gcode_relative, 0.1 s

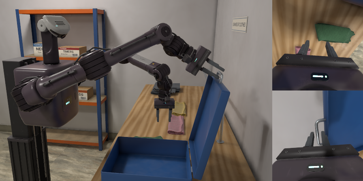R 790 -28 483, 87 1 -49, -49 0 -87, 24. L 557 288 144, 0 0 -100, -99 -17 0, 55. Base. Camera 650 -1049 674, -18 95 -26, 98 19 0

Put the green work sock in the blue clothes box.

T1 G91 G1 X-0.4 Y-0.2 Z0.0
